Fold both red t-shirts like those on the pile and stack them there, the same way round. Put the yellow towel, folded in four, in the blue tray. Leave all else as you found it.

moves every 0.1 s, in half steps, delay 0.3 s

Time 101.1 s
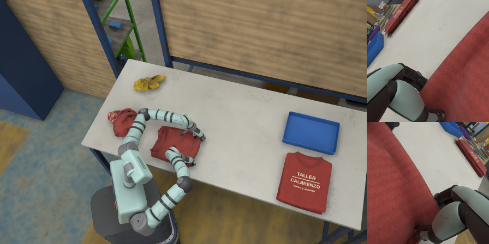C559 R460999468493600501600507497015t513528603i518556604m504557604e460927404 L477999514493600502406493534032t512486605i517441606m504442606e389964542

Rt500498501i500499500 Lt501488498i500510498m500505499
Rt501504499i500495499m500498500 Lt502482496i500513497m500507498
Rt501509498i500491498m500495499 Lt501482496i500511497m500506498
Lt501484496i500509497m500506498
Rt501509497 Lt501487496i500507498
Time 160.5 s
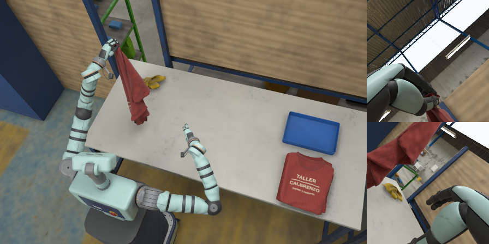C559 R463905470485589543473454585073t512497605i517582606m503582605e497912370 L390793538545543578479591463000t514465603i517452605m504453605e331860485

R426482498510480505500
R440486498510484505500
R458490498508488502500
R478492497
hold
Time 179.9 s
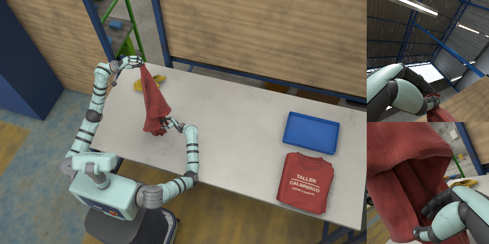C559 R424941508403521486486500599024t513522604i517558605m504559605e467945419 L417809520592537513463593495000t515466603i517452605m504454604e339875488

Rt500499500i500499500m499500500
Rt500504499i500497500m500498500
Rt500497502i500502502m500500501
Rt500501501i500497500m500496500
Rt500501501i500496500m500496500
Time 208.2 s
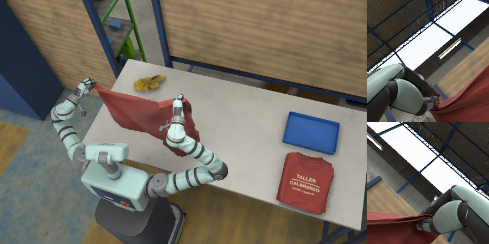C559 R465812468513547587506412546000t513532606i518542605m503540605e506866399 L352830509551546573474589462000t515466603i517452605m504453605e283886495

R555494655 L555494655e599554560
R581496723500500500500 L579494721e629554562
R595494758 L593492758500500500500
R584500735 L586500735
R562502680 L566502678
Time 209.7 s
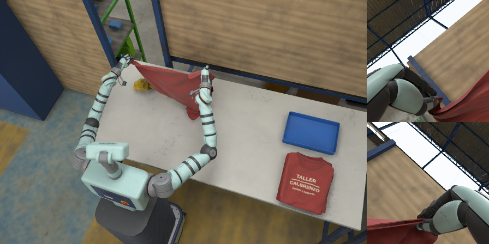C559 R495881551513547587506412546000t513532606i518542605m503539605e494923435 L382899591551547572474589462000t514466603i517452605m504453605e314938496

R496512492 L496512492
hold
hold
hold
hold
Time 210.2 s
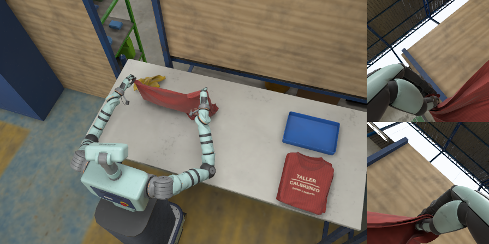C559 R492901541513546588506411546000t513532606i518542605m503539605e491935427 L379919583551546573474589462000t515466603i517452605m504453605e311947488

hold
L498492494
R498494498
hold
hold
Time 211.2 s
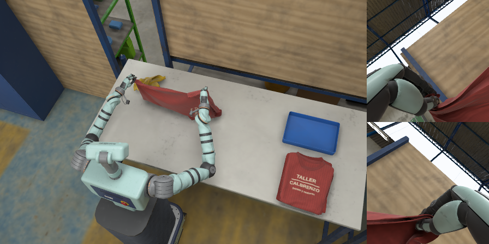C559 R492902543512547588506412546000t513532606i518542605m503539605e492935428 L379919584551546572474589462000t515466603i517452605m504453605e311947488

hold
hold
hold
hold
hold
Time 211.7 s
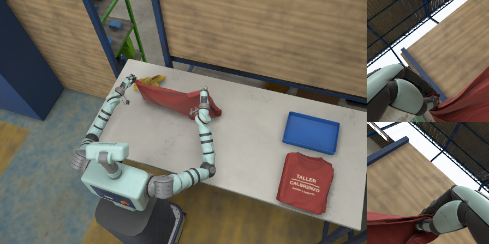C559 R492902543512547588506412546000t513532606i518542605m503539605e492935428 L379919583551546572474589462000t515466603i517452605m504453605e311947488

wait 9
R498476498 L498474498
R498450498 L498446496
R500428496 L498422496
R498414494 L498408494e516468527
R498410492 L498402494e518464529
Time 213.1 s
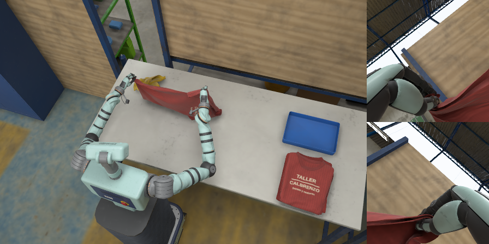C559 R492897543512547588506412546000t513532606i518542605m503539605e493932429 L379914584551546572474589462000t515466603i517452605m504453605e312945490

R498410492 L496402492e512456531
R499414490 L496406492500498500500e508452531
R499414490 L496410492e508450531
R499416490 L495410490e508450529
R499418488 L495412490e508448527
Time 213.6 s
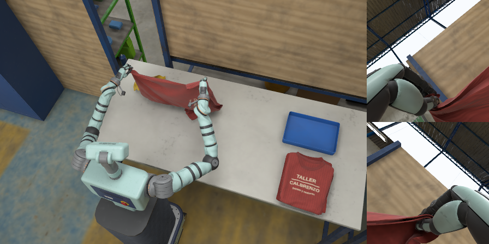C559 R492874541512547588506412546000t513532606i518542605m503539605e497916433 L379889583551547573474588462000t515466603i517452605m504453605e315935498

R499422486 L493416490e507446522
R499424486 L493418488e509446521
R499426486 L493418486e509446519
R497428484 L495422486e509446517
R497428482 L493422484e507446514
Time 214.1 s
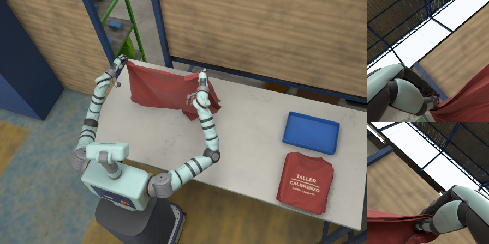C559 R492854539512547588506412546000t513532606i518542605m503539605e498904436 L378868581550547573474588461000t515466603i517452605m504453605e316923503

R495426476 L489422477e505446512
R492424467 L486420469e505446510
R488424457 L482416461
R485426451 L481420453
R483428447 L479424447
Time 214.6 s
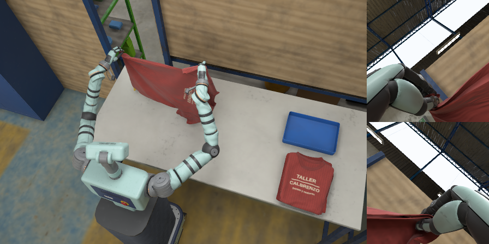C559 R492835535512547588506412546000t513532606i518542605m503539605e497891437 L376847577550547573474588461000t515466603i517452605m504453605e317908507

R483436445 L479432445
R483446443 L477442447500500502500
R483458445 L479456449
R483472449 L479468449
R485484451 L481482453
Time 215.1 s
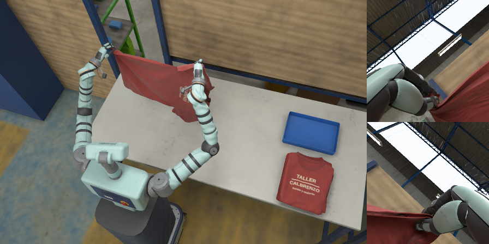C559 R488817521512547588506412546000t513532606i518542605m503539605e497879435 L371827564550547573474588461000t515466603i517452605m504453605e316894508

R485492453 L481490455
R485494453 L483496453
R485494453 L483496453
R483494453 L483496455
R483494453 L481496455
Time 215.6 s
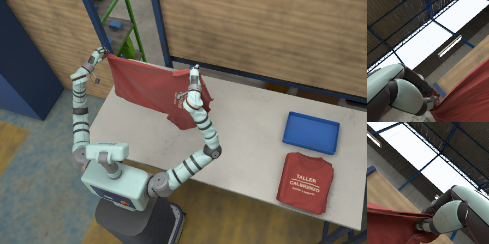C559 R483812507513546588506411546000t513532606i518542605m503539605e500875428 L365821550550547573473588462000t515466603i517452605m504453605e310889507

R485496453 L481494453e488500497
R485496453 L483494453e490498497
R485496453 L485496453e482496495
R483496453 L483496453
R483496451 L481496453
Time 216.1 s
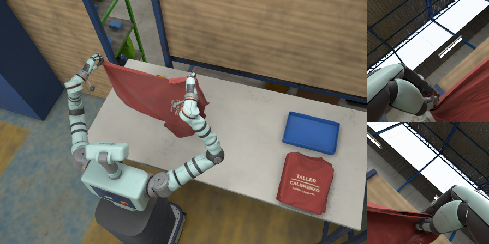C559 R479811496512546588506411546000t513532606i518542605m503539605e503874422 L361821539550547573473588462000t515466603i517452605m504453605e306889506

R483496451 L481496453
R481496453 L483496453
R481494453 L483496453
R483496453 L483496451
R483496453 L483496451e479486489
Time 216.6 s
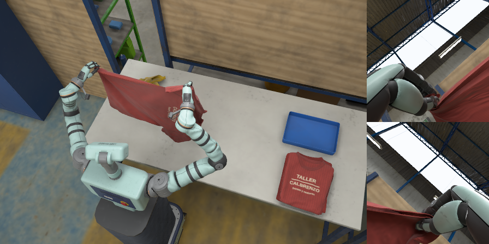C559 R475811483512546588506411546000t513532606i518542605m503539605e505872414 L356821526550547573473588462000t515466603i517452605m504453605e300886504

R481496451 L483496451
R481496453 L485498453
R486496463 L488498463
R490498473 L492496473
R495498486 L495496486
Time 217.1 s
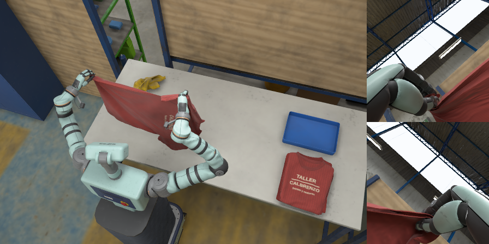C559 R470811471513546588506411546000t513532606i518542605m503539605e506869405 L352821513550547573473588461000t515466603i517452605m504453605e293882500

hold
hold
hold
hold
hold
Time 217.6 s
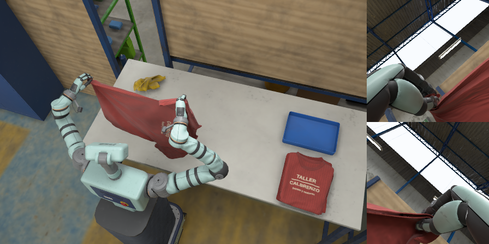C559 R468811466512547588506412546000t513532606i518542605m503539605e506868401 L351821509550547573473588461000t515466603i517452605m504453605e289879498

hold
R498498496 L498500496
L498500498
hold
R498498498
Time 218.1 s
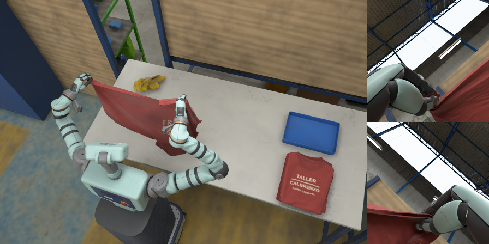C559 R468811466512547588506412546000t513532606i518542605m503539605e506868401 L351821509550547573473588461000t515466603i517452605m504453605e289879497

hold
hold
hold
hold
hold
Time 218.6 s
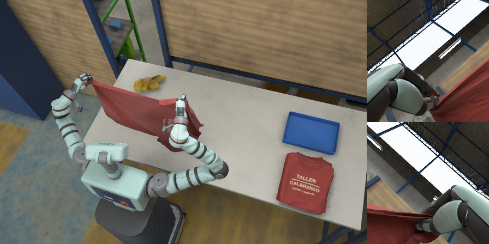C559 R468811466512547588506412546000t513532606i518542605m503539605e506868401 L351821509550547573473588461000t515466603i517452605m504453605e289879497

hold
hold
hold
hold
hold
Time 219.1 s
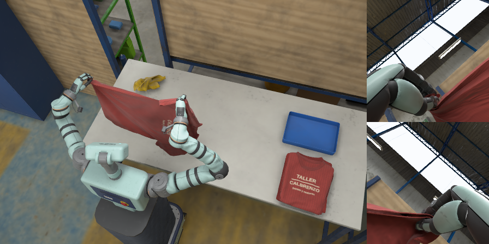C559 R468811466512547588506412546000t513532606i518542605m503539605e506868401 L351821509550547573473588461000t515466603i517452605m504453605e289879497

hold
hold
hold
hold
hold
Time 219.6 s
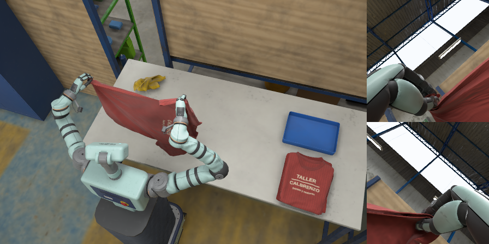C559 R468811466512547588506412546000t513532606i518542605m503539605e506868401 L351821509550547573473588461000t515466603i517452605m504453605e289879497

hold
hold
R527496578 L527496578e556534535
R560494666 L558494666e611562561
R586500735500500502500 L584500735500500500500
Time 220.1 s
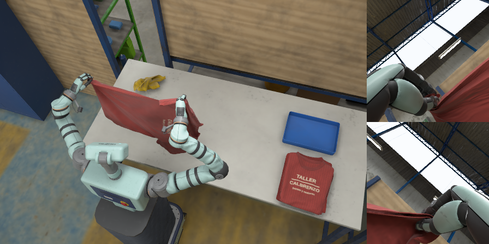C559 R468811466512547588506412546000t513532606i518542605m503539605e506868401 L351821509550547573473588461000t515466603i517452605m504453605e289879497

R596502768 L596502768
R579502727 L581504727
R551500655 L553500653
R536490606 L536490606
R531486584 L529488586
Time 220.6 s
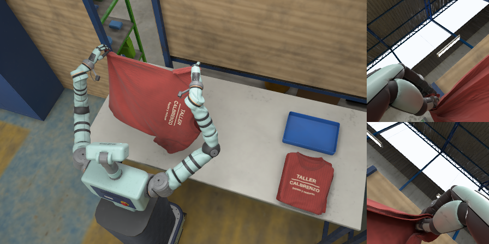C559 R490812525510549587507413548000t513532606i518542605m503539605e494872437 L372822568551549571472587460000t515466603i517452605m504453605e319887508

R519492549 L519494551
R507508520502502498500 L509508521
R507542516 L507542516
R509588521 L509588521
R505650512500502500500 L505650512
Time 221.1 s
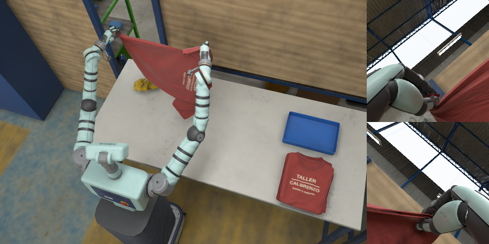C559 R496810544511547588506412547000t513532606i518542605m503539605e480864447 L378821587551547572473588462000t515466603i517452605m504453605e329877507

R500700496 L498700498
R490718473 L490716473e456692469
R481712451 L483710451
R478682437 L476682438
R476648432500498500500 L476650434
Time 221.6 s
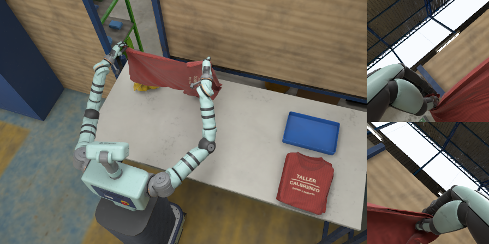C559 R498849548513547587507412546000t513532606i518542605m503539605e492892444 L379859590550547573473588462000t515466603i517452605m504453605e322906508

R477612443 L479612443
R483580455 L483580455
R490546473 L490546473
R497516490
L498500498
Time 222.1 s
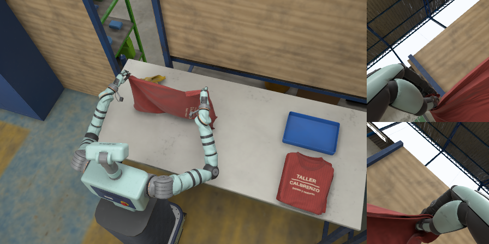C559 R492891532513546588506411546000t513532606i518542605m503539605e496931424 L374901575550546573473589462000t515466603i517452605m504453605e312945490

hold
hold
hold
L498496498
R500496500 L500498500
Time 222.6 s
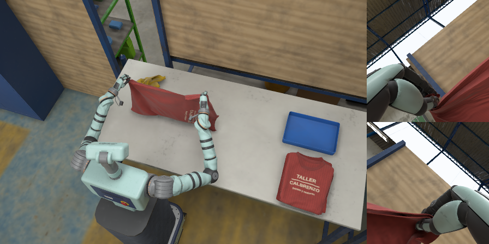C559 R491896530512547587506412546000t513532606i518542605m503539605e495936420 L373906573550547573473588462000t515466603i517452605m504453605e309949486

hold
hold
L498496498
R498496496
hold
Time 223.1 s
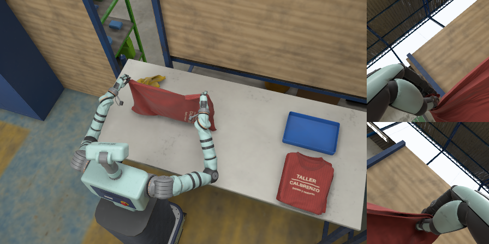C559 R492896530512547587506412546000t513532606i518542605m503539605e495936420 L373906573550547573473588462000t515466603i517452605m504453605e309949486

hold
hold
R498496498 L504488508
L507478522498500502500
R496496500498500500500 L512472533
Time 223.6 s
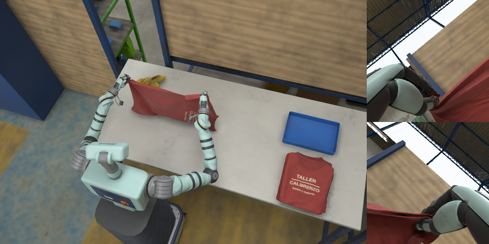C559 R492896530512547587506412546000t513532606i518542605m503539605e495936420 L373906573550547573473588462000t515466603i517452605m504453605e309949486

R496498500496500500500 L516472541498500502500
R496498500 L515478545
R496498498498500502500 L515484545498500502500
R496498498496500502500 L515490547
R494500496496500500500 L515498547496498502500
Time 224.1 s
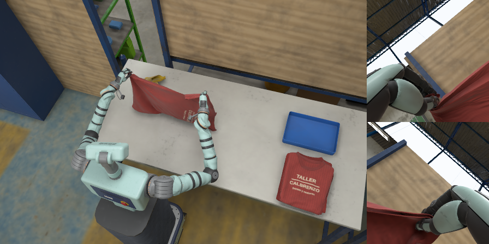C559 R491896531512548587506413548000t513532606i518542605m503539605e495935421 L377900583550549572472587460000t515466603i517452605m504453605e313940494

R492504492496500500500 L517508545496498504500
R489510487494500502500 L514518537496500504500
R485516481494500502500 L505528514496500504500
R483520475494500500500 L496536492494500504500
R482522467492500500500 L491542475494500504500
